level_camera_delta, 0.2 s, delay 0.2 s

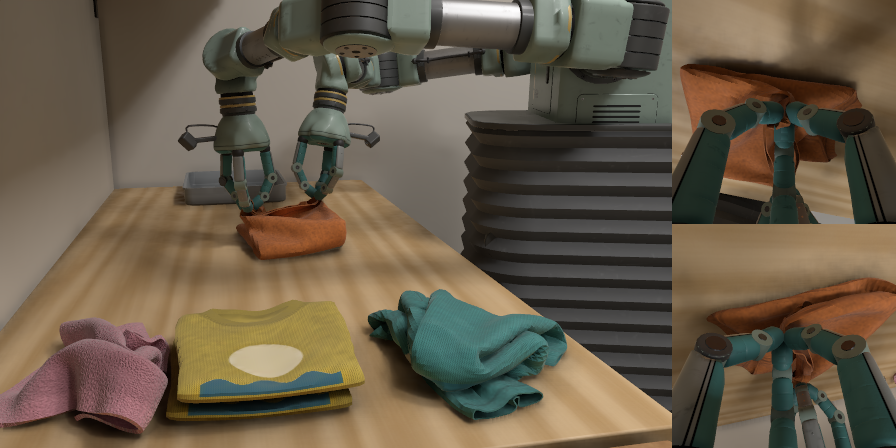R -36 217 1091, -15 95 -27, -25 -30 -92, 0, tips 0 -9 143, 7 5 143, -4 0 141. L -147 223 1029, 8 100 -4, -83 9 55, 3, tips 0 10 144, 8 -4 144, -8 -4 143. Base. Camera 289, 0 24 97, 100 0 0

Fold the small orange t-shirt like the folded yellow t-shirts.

R490523526497502499526t500523484i472483474m525487478 L491520524496497499497t500491496i487507492m512507492 B500500500
